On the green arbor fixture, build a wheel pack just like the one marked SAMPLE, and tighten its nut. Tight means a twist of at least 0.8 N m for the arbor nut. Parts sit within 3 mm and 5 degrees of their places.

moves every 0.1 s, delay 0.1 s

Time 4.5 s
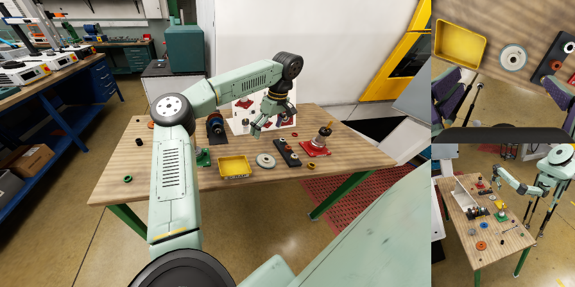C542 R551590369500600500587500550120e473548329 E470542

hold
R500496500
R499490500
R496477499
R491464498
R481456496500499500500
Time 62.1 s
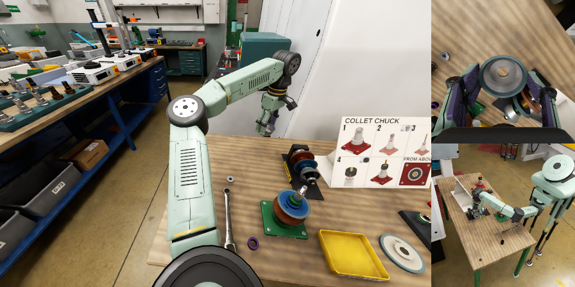C540 R557581376500600500580500560073e483545330 E493541

R511459477
R510467480
R507477486
R503487493
hold
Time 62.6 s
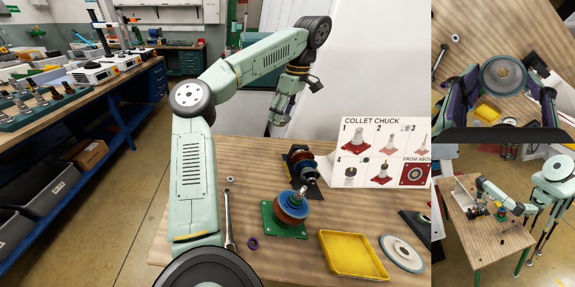C540 R560566368500600500580500561073e487537327 E493541

hold
hold
B499501499
B499504497
B499508493
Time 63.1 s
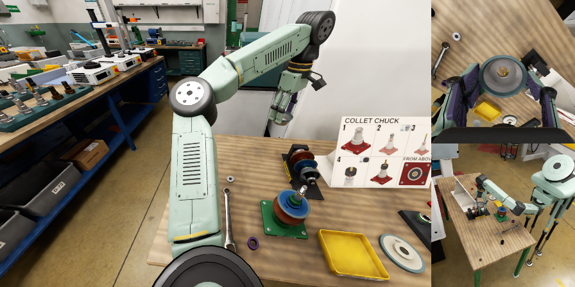C540 R561566368500600500580500561073e487537327 E493541

B499512488
B498517484
B498521480
B498525477
B498528473
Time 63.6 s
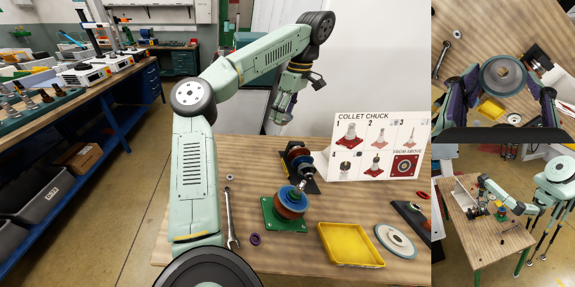C540 R561566368500600500580500561073e487537327 E493541

B497532470
B497535467
B497538464
B497540462
R500500500 B497542460
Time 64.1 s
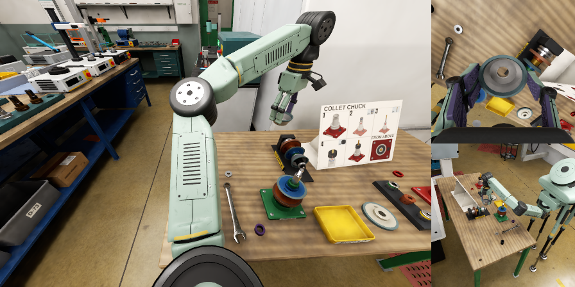C540 R561566367500600500580501561073e487537327 E493541

B497544458
B497545457
B497546457
B496547456
B496548455
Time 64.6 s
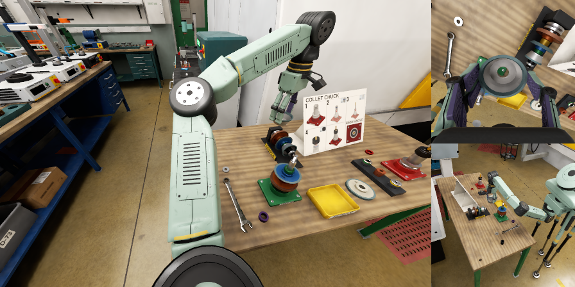C540 R561566367500600500580501561073e487537327 E493541

B496548455
B497546456
B497545458
B497543460
B497541461
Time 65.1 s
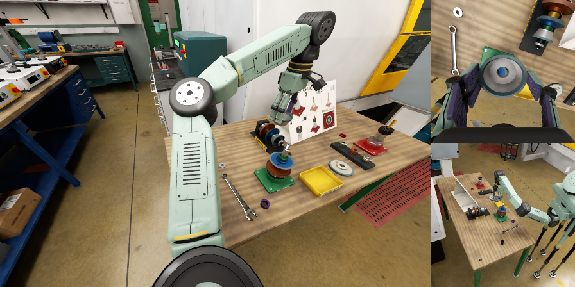C540 R561566367500600500580501561073e487537327 E493541

B497539463
B497536466
B497533468
B498530472
B498527474
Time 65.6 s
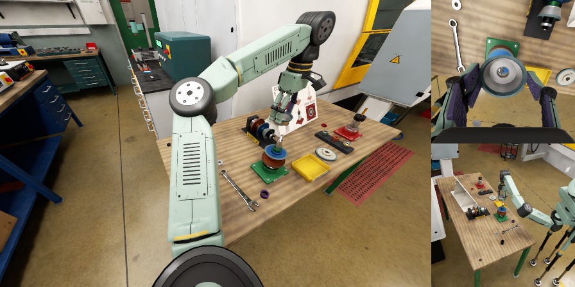C540 R561566367500600500580500561073e487537327 E493541

B498523478
B498519482
B498515486
B499510491
B499506495
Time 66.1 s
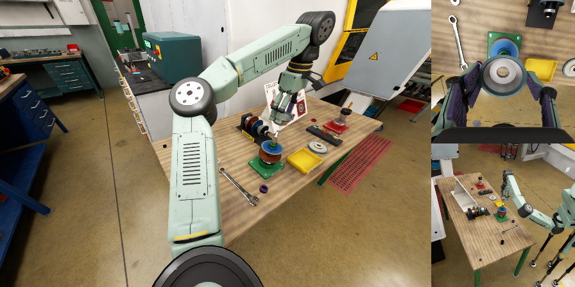C540 R561566367500600500580500561073e487537327 E493541

hold
hold
hold
hold
hold
R501508500
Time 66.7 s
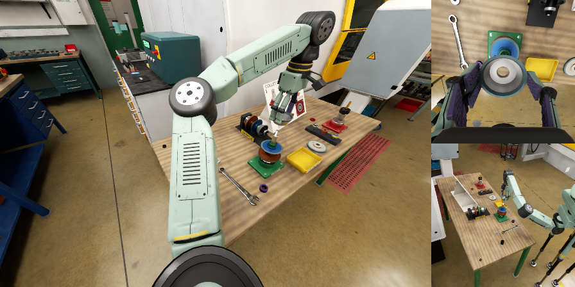C540 R561566367500600500580500561073e487537327 E493541

R502516501
R501520501500499500500
R501516501
R500509500
R500503501
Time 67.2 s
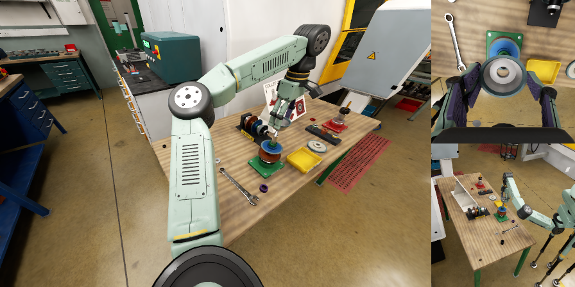C540 R561573368500600500579500561073e485540328 E493541

hold
hold
R500508500501500500500
R501515500501500499500
R500520500
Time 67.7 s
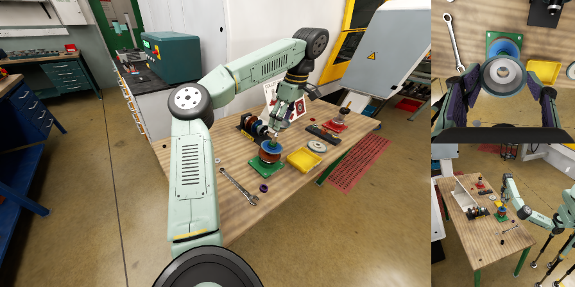C540 R561576368500600501579500561073e484542329 E493541

R500519500
R500515500
R500513500
R500518500
R500522500
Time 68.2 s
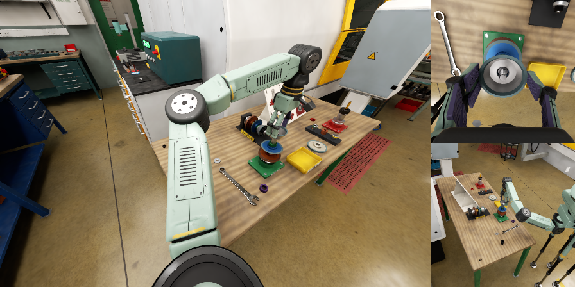C540 R561585368501600501579499561073e482546330 E493541

R500521500
R500515500
R500507500
hold
hold
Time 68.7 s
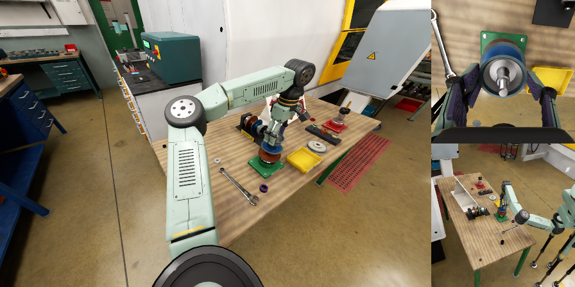C540 R561592368501600500579499561073e480549331 E493541

R501501500500500500516
R500500500
hold
R500497500
R500489500
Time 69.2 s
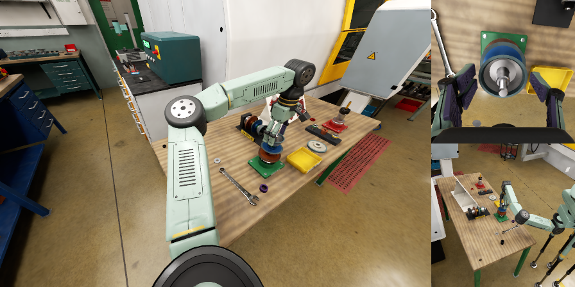C540 R561592368501600500579499561089e481549331 E493541

R500477500
R500465500
R498460501500500500463
R486469504
R472483508
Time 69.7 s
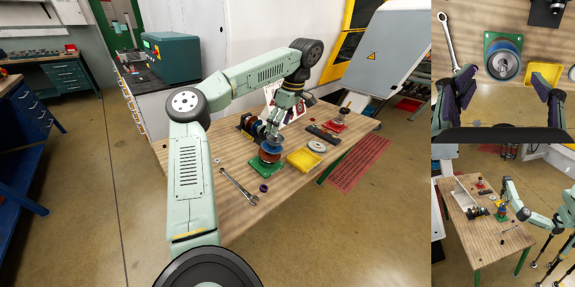C540 R558575369501600501579499561080e482542329 E493541

R458497511
R450508512500501500500
R445516510
R446519507
R446522504
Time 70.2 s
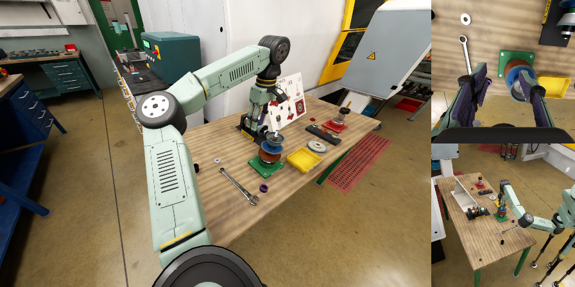C540 R532581374501600501580499561052e463546324 E493541

R447523501
R447525497499501501500
R449525495
R450526492
R451527490e462513473
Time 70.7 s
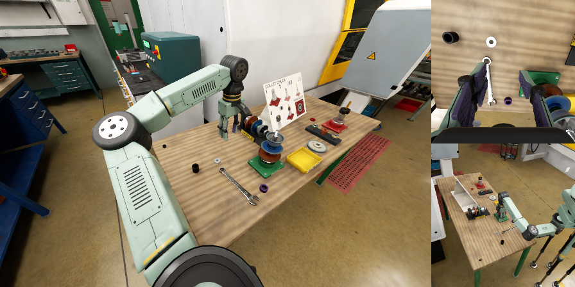C540 R505594372501600500580499560052e442554315 E493541

R451528487e464502467
R454528485e467502466
R454529482e468509466
R455531481
R460531481500501500500
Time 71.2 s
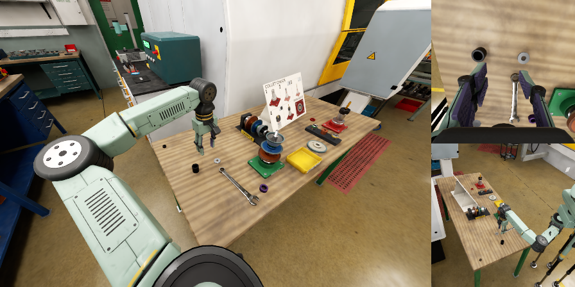C540 R484608364500600500580499560052e424559297 E493541

R469530483
R481525489
R492520496
R499512500
R500504500
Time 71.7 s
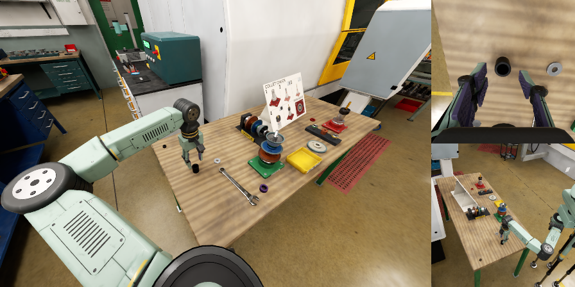C540 R475620360501600501581499559052e418565289 E493541

hold
hold
R500507499499500501491
R499514499
R500516499
R500513500500500500479
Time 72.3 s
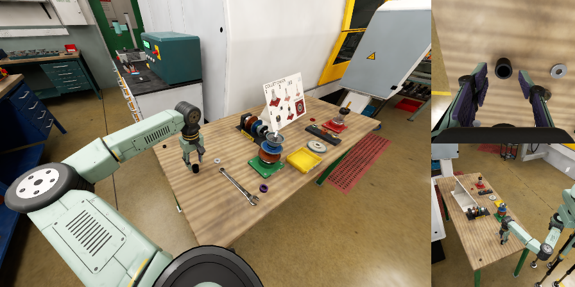C540 R475623359499600500581501559044e418567290 E493541

R500508500
R500504500
hold
hold
hold
